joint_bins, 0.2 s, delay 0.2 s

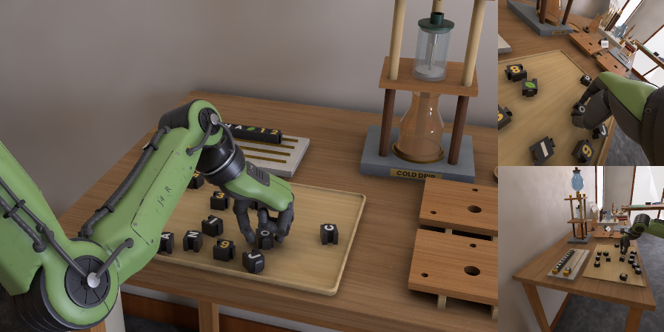R joints 3 31 106 -89 65, 471 -394 22, 5 4 -100, 51 -86 0, 16, tips 15 25 124, 15 68 126, 7 44 69, -10 41 61. Torso joints 682. Base. Camera -245 -778 596, 76 44 -49, 50 -87 0

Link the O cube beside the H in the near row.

134 125 126 126 94 46 128 128 128 128 128 128 128 128 129 128 128 128 128 128 128 128
